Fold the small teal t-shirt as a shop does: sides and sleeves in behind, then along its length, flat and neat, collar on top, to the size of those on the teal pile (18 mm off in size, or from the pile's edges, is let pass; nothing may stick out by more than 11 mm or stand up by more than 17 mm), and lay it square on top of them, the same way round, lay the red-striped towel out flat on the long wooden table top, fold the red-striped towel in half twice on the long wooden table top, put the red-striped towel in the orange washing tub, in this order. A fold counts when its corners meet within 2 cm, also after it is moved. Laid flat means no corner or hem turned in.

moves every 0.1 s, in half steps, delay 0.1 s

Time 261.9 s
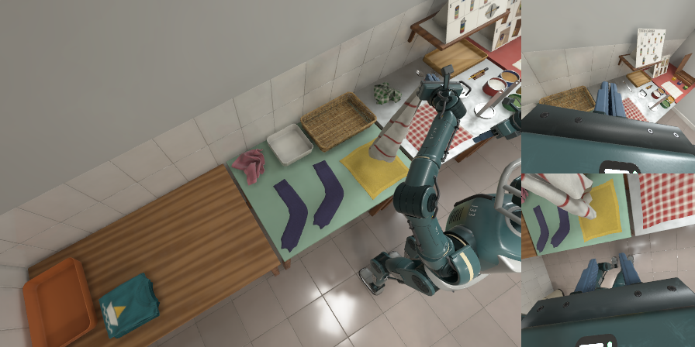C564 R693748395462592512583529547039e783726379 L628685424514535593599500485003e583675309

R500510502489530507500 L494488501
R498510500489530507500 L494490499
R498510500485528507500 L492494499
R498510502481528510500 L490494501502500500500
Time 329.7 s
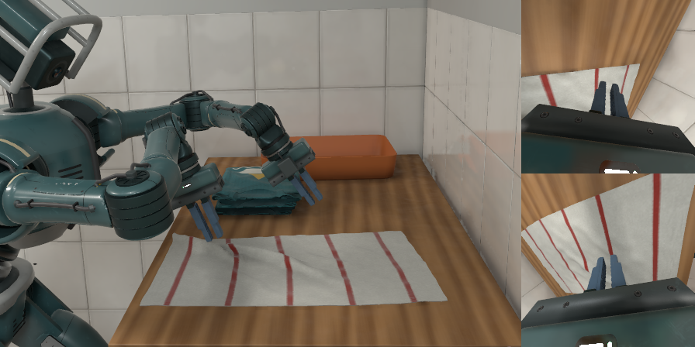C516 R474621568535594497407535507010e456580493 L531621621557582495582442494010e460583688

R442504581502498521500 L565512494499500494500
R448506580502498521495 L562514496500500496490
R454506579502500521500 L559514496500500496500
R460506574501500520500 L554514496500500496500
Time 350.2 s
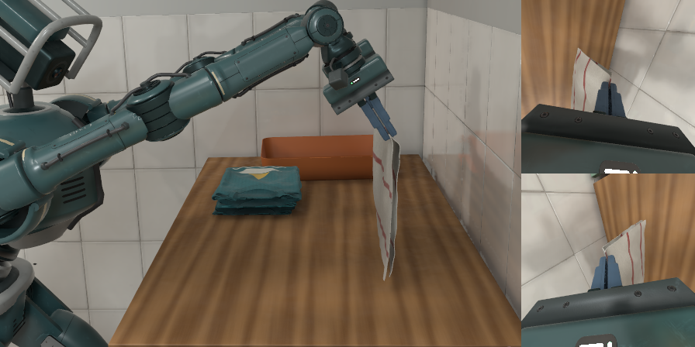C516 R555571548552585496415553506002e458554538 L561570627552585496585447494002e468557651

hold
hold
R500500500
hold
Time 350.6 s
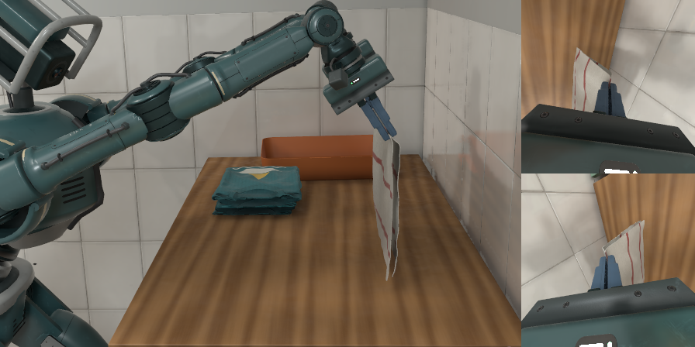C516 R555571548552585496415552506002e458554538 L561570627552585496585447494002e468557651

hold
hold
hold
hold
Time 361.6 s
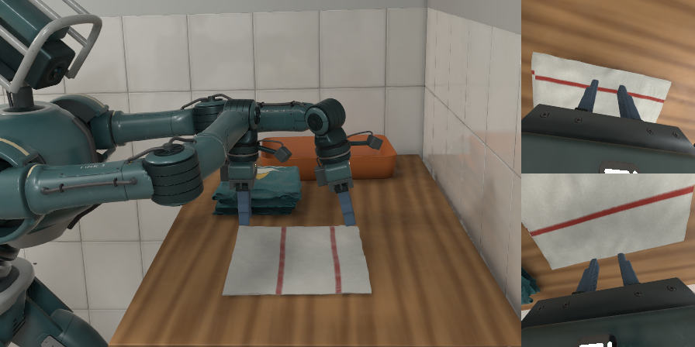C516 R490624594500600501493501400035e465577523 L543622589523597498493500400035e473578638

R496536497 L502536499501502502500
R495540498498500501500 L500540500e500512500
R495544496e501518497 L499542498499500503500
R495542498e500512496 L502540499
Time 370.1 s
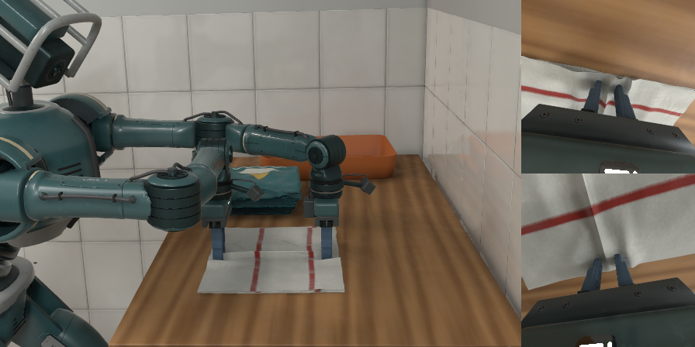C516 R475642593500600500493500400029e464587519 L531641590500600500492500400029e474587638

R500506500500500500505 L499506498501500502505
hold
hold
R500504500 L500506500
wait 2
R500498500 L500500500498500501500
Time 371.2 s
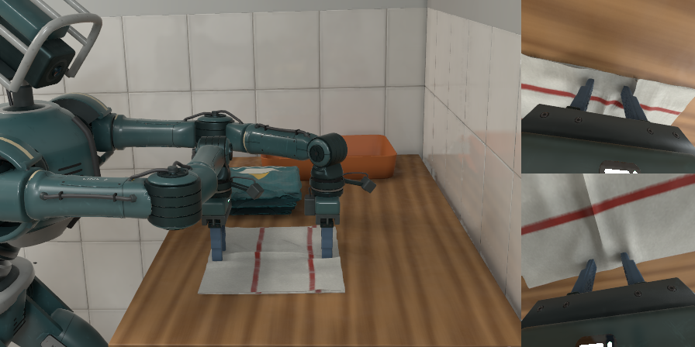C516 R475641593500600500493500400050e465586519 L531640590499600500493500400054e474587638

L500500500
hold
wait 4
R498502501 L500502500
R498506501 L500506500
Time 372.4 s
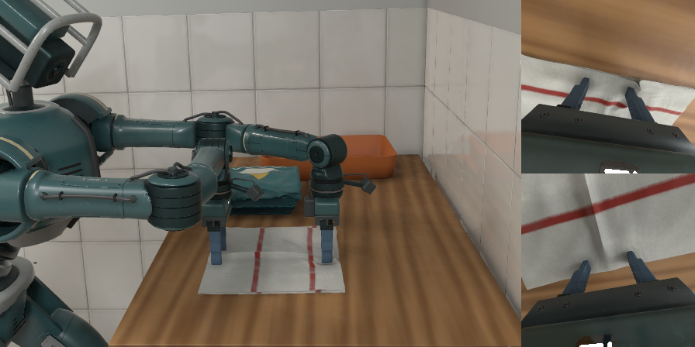C516 R475642593500600500493500400066e464587519 L531641590499600499493499400066e474587638

R501512497
L500512500
hold
L500514500
R499510498
L500512500
R499510498498500501495 L500512500500500500495
hold
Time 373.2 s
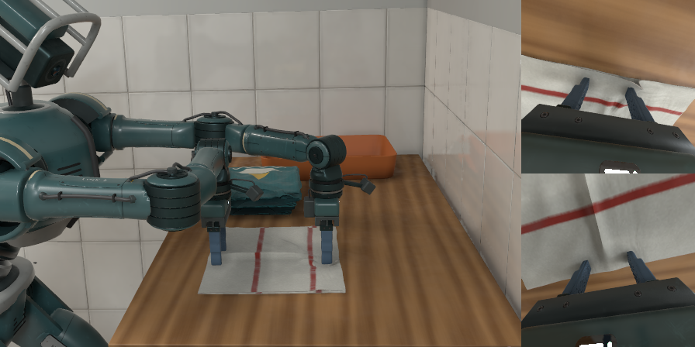C516 R475642593500600500493500400066e464587519 L531641590500600499493499400066e474587638

hold
R501510497
R501510497498500501496 L501512502501500502496
hold
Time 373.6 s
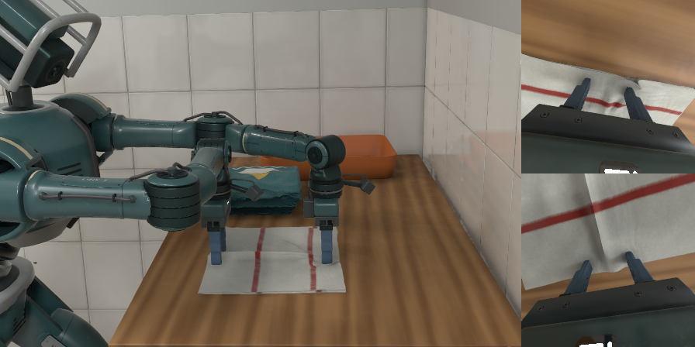C516 R475642594500600500493500400062e464587519 L531641590501600499493499400062e474588638

hold
hold
R501510497498500501495 L498514501501500502496
hold
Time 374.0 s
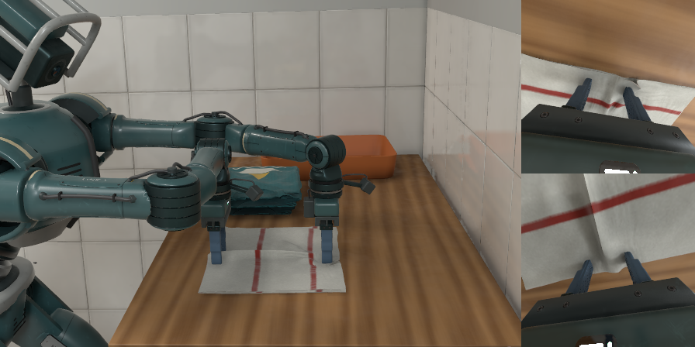C516 R475642594500600500493500400054e464587519 L531641590501600499492499400054e474588638

hold
hold
R501510497498500501496 L499512503501500502495
hold
L501514502
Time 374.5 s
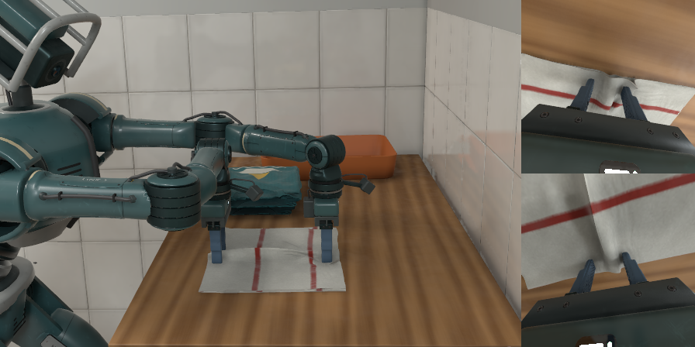C516 R475642593500600500493500400050e464587519 L531641590501600499492499400049e474588639

hold
hold
hold
R499512498
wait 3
R501510497
R501510497499500503496 L498512501501500502496
hold
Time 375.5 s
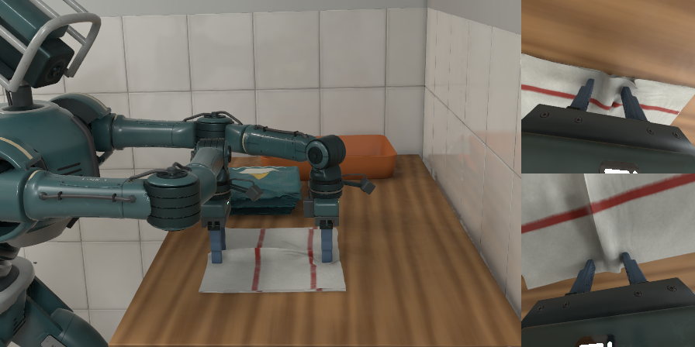C516 R475642594501600500493500400050e464587519 L531641590501600499492499400049e474588638

hold
L501514502
R499510498498500501495 L501514502501500502496
hold
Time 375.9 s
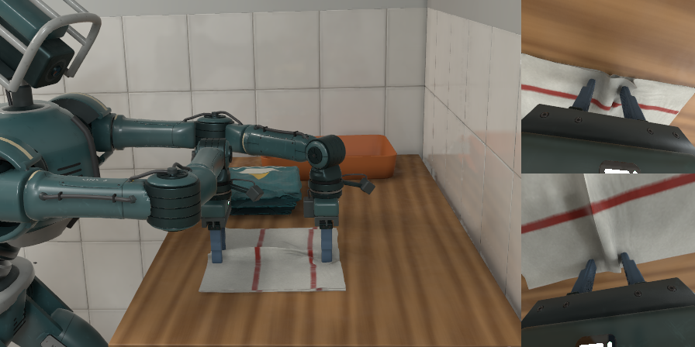C516 R475642593500600500493500400046e464587519 L531641589501600499492499400046e474588638

hold
hold
R499512498498500501496 L498512501501500502495
hold
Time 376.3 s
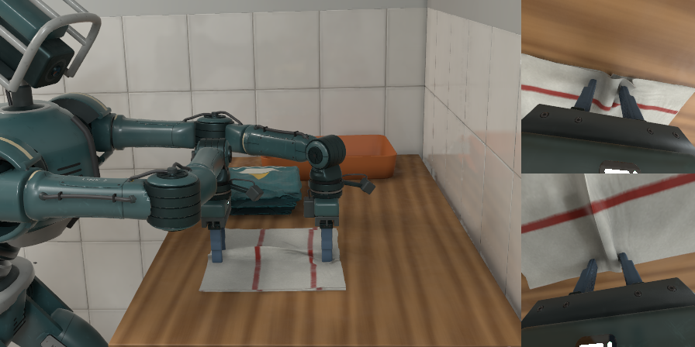C516 R475642593500600500493500400038e464587519 L531641589501600499492499400038e474588638

R501510497
L499514503
R501510497498500501496 L499514503501500502496
hold
hold
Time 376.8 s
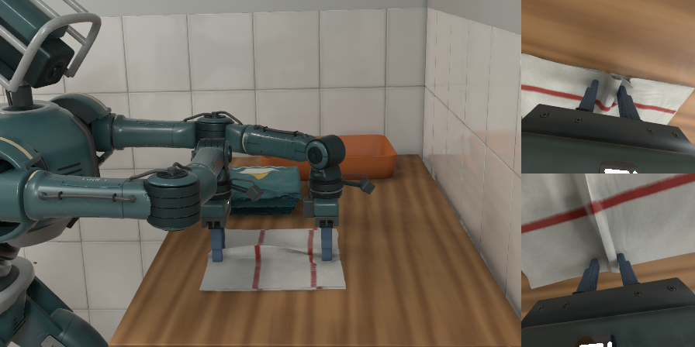C516 R475642594500600500493500400034e464587519 L531641590501600499492499400034e474588639

hold
R499512498500500500495 L498514501501500502496
hold
R501510497
hold
R499510498499500503496 L499514503502500504495
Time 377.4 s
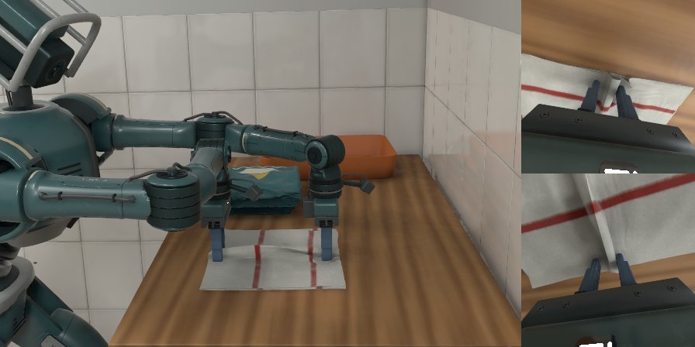C516 R475642593501600500493500400030e464587519 L531641589501600499492499400030e474588639

hold
hold
L501512502
R500512500498500501495 L501512502501500502496
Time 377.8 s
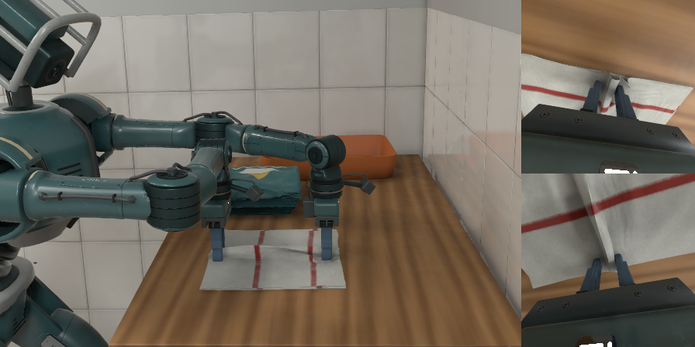C516 R475642593500600500493500400026e464587519 L531641589501600499492500400026e474588638

L499514503
R499510498 L499514503
hold
R501510497498502501496 L499514503501500502495
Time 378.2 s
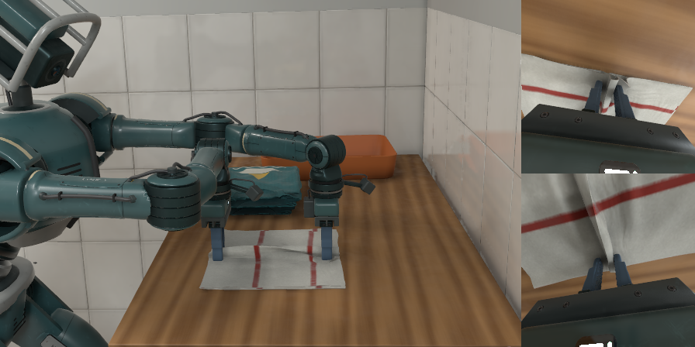C516 R475642593500600500493500400022e464587519 L531641589501600499492499400023e474588638

hold
hold
hold
R499512498500500500495 L499512503501498502495
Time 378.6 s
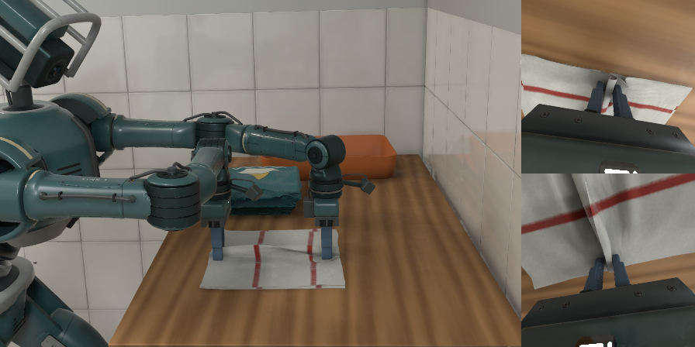C516 R475642593500600500492500400018e465587519 L531641590501600499492499400018e474588638

hold
R501510497 L500514500
hold
R499510498499498503493 L500514500501500502493
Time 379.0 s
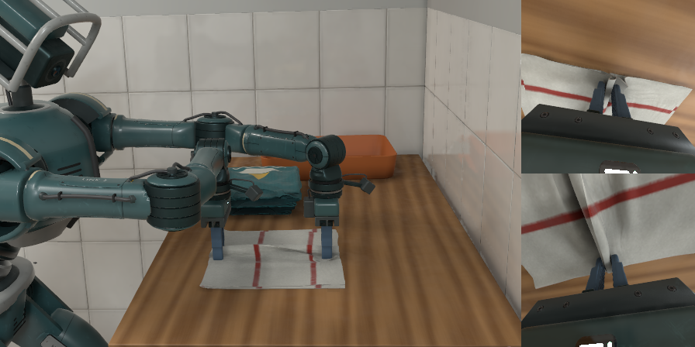C516 R475642594501600500492500400014e464587519 L531641590501600499493499400014e474588638

R499512498499498503493 L500512500501500502493
R499512498498500501500
R500510500 L499514498499502503500
hold
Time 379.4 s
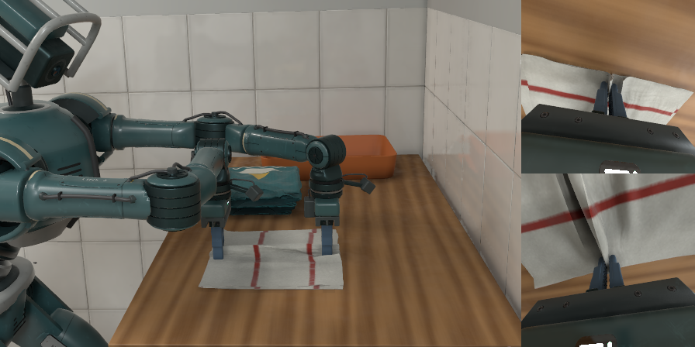C516 R475642593500600500492500400006e464587519 L531641590501600500493500400005e473588638

hold
hold
L498512496
hold
hold
L499514498
hold
hold
hold
L499512498
hold
hold
L499514498
hold
hold
hold
hold
L499512498
hold
hold
L499514498
hold
hold
hold
hold
L499512498
hold
hold
L499514498
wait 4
L499512498
hold
L499514498
hold
hold
hold
L499512498
hold
L499514498
hold
hold
hold
L499512498
hold
L499514498
hold
hold
hold
R499498498501500502500 L497502499501500502500
R497486499 L497488499
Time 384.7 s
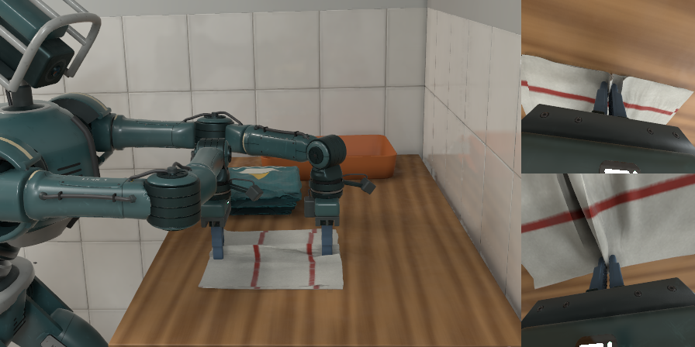C516 R475642593500600500492500400006e465587519 L531641590500600500493500400005e473588638

R497474499503500501500 L497476499503500501500
R496464502504500500495 L497464499503500501495
R496462502 L496462502504500500500
R496462505503498501500 L497462504504500500500
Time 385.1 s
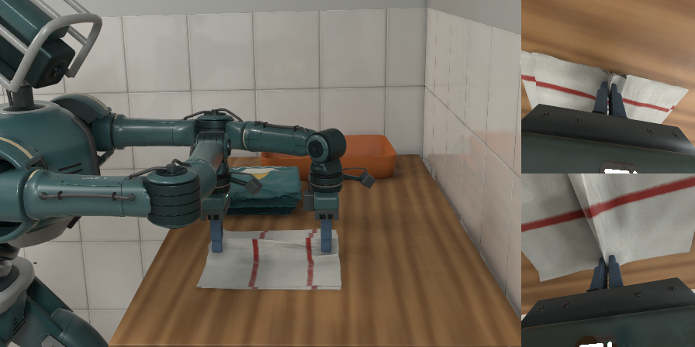C516 R475638593500600502492502400004e464585518 L531636590500600501493501400004e474585637

R495460507507498501500 L498460508507500501500
R494460510509500500500 L497458511507500501500
R495458516509500500500 L494458519509500500500
R494458526509500500500 L494458526511500499500
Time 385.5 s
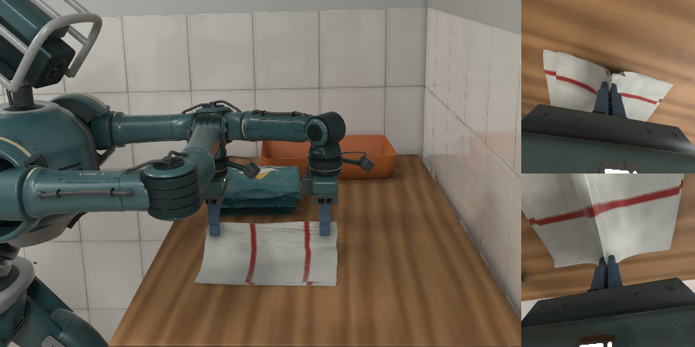C516 R474629595500600506493506400003e464581517 L530628591500600506493506400004e473581637

R491458534511500499500 L493458533511500499500
R491456539511500499500 L491456539511500499500
R491458546512500501500 L491458546512500501500
R491460550512500501500 L493460549512500501500
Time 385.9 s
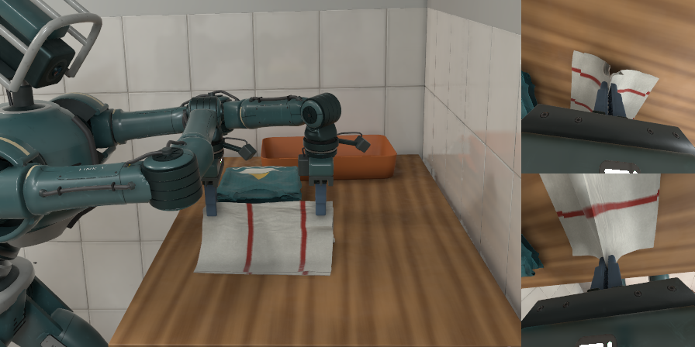C516 R472620601500599513493513401003e464578521 L528619598501599513493513401004e473576641

R492460552511500499500 L494462551512500501500
R492460552512500498500 L492460552511500499500e493466533
R493464549512500498500 L493464549511500499500e489458531
R493466547512500501500 L494466548511500499500e489458526
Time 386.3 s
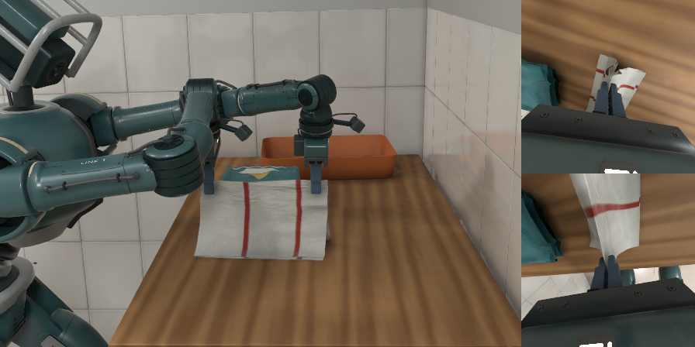C516 R471611612501598521493521402003e465574528 L527610608501598521493521402004e473571647

R493468547509500500500 L495468546510500501500e489464522
R495472546509500500500 L497470545509500500500e489466522
R496474543508500498500 L497474545509500500500e486466521
R496476543506500499500 L498476542506500499500e486468521
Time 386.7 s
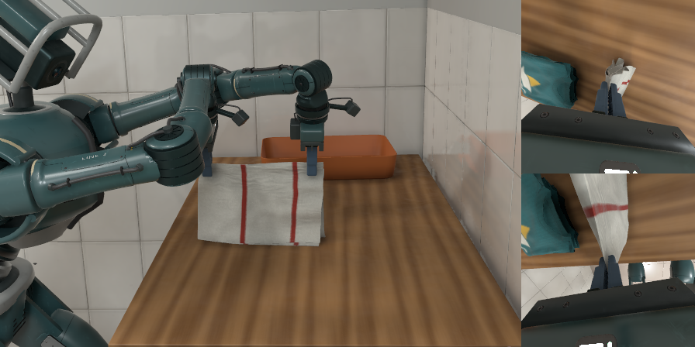C516 R469604622501596528493528404003e464572535 L526603618501596528493528404004e470563653

R497478540507500501500 L497478540506500499500e485470522
R497480540507500501500 L499480539506500499500e488478520
R497482536506500499500 L498484535506500499500e492484515
R497486533506500499500 L497486533504500500500e491484516
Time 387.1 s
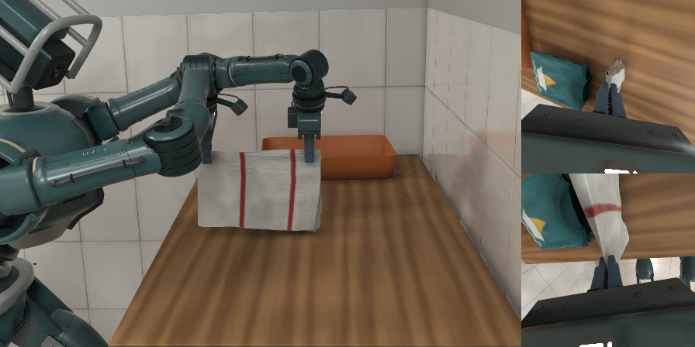C516 R469600631501595532493532406003e463570541 L525599627502595532493532406004e467557658

R497488529 L498486530504500500500e489482513
R498490526504500500500 L498488526504500500500e491484509
R498494517
L500498504
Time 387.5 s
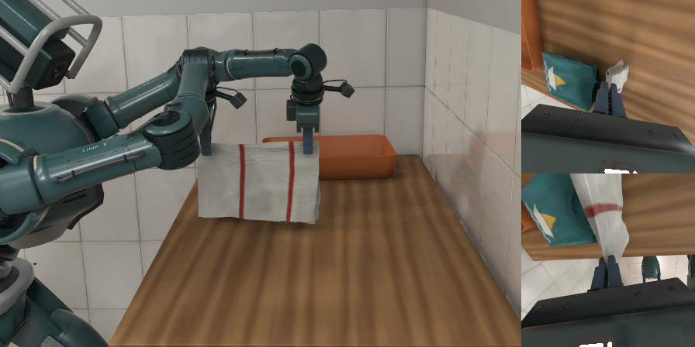C516 R468597637502594535493535407003e462568547 L525596634502594535493535407004e465553661

hold
hold
hold
hold
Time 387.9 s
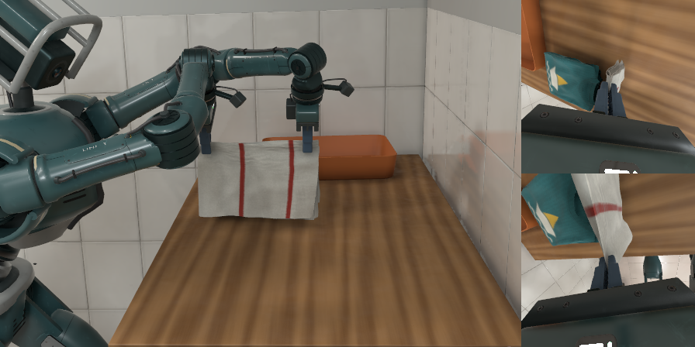C516 R468597638502594535493535407003e461568547 L525595634502594535493535407004e465553661

hold
hold
hold
hold
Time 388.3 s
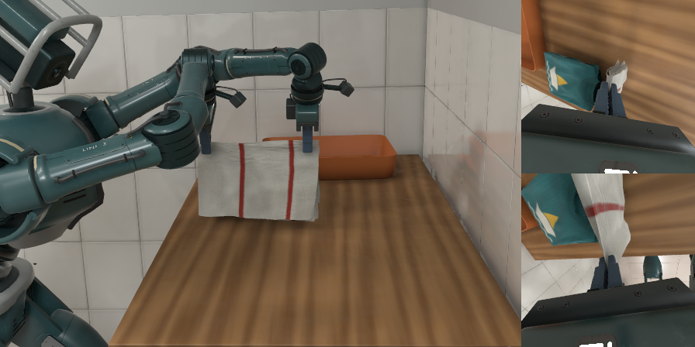C516 R468597638502594535493535407003e461568547 L525595634502594535493535407004e465553661

hold
hold
hold
hold
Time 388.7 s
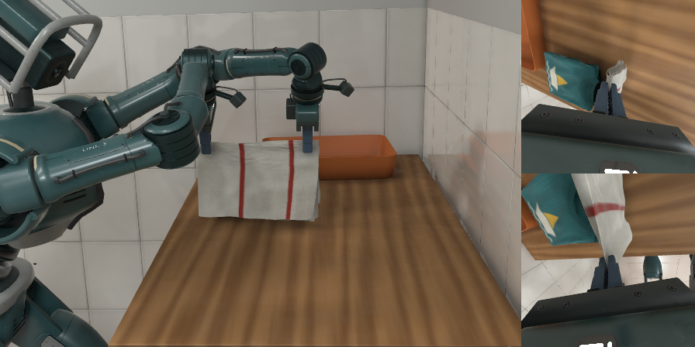C516 R468597638502594535493535407003e461568547 L525595634502594535493535407004e465553661

hold
hold
hold
hold
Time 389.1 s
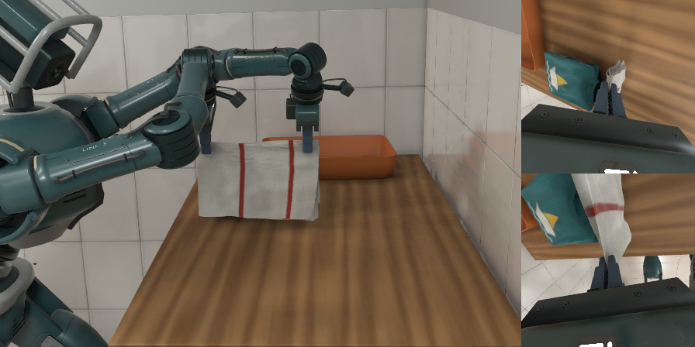C516 R468597638502594535493535407003e461568547 L525595634502594535493535407004e465553661

hold
hold
hold
hold
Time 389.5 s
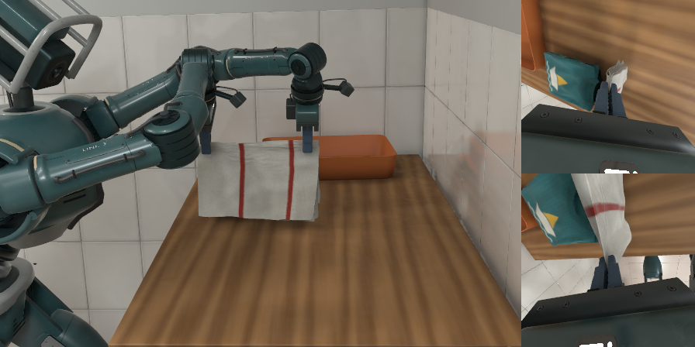C516 R468597638502594535493535407003e461568547 L525595634502594535493535407004e465553661

hold
hold
hold
R500502500506500499500 L500502500506500499500
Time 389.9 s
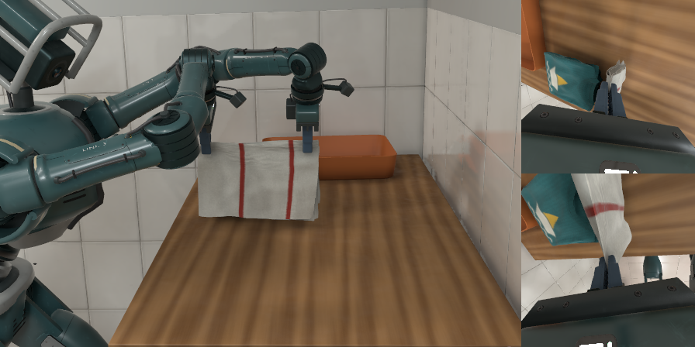C516 R468597638502594535493535407003e461568547 L525595634502594535493535407004e465553661

R499504498511500499500 L500506500511500499500
R500506496513500500500 L500508496513502500500
R500508496515500499500 L500508496515502499500
R502510495517500498500 L501510493517500498500
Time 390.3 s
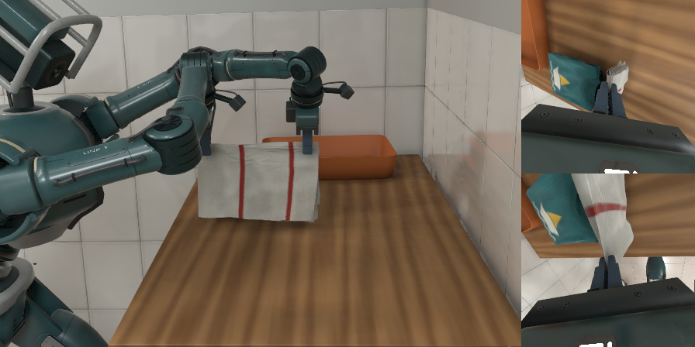C516 R468598637502591541493541409003e463570544 L524596634502591541493541409004e466553659

R500512491517500498500 L500512491517500498500
R498514488520500499500 L499512489520500499500e503494467
R498514488520500499500 L498514488521500498500e501490459
R499516485522500499500 L500514484521500498500e503496455
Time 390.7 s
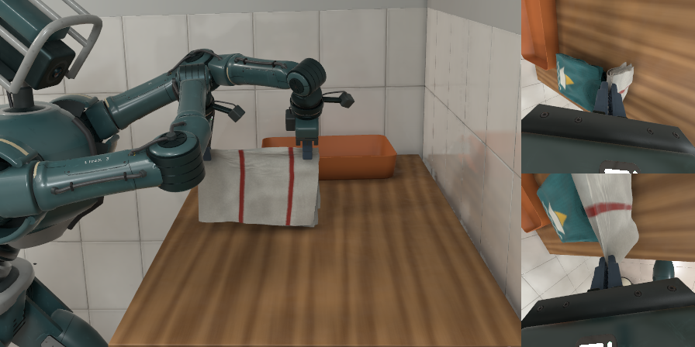C516 R468600636504585552494552415003e465576535 L524599632504585552494552415004e466553654

R499518482520500499500 L499516482520500499500
R498520476515500499500 L499518478515500499500
R497522470 L498522471509502500500
R497524465504500500500 L497524465504500500500
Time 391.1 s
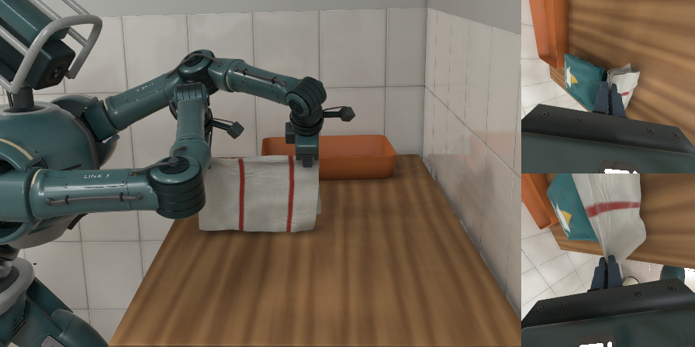C516 R468604632505577563494564423003e465584525 L524602628505577563495563423004e467554645

R498524462504500500500 L497524461504500500500
R497526461 L497526461502500499500
R497526461498500501500 L497526461
R498528462 L498528462497500499500
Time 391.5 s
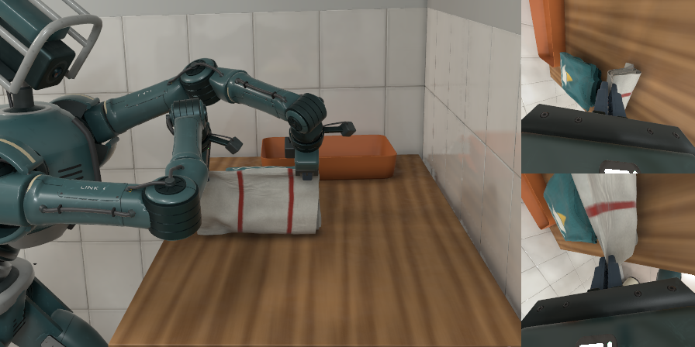C516 R467609624505575566495566425003e464590516 L523607620505575565494566425004e469558638

R498530462496498500500 L498528462
R497532461 L497532461496502500500
R497536461496500500500 L499536460e500518466
R497540461 L497540461496500500500
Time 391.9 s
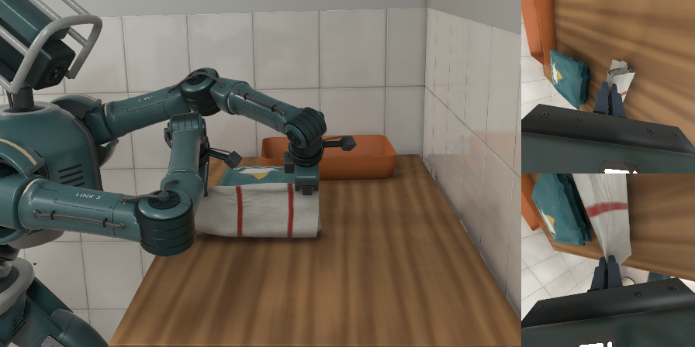C516 R467615616505577564495564423003e462593508 L523614612505577564494564423004e470563632

R497540461496500500500 L497542461496500497500
R498542462 L498540462496502497500
R499538464496500502500 L497538465497502499500
R498536467496500502500 L498536467496500500500
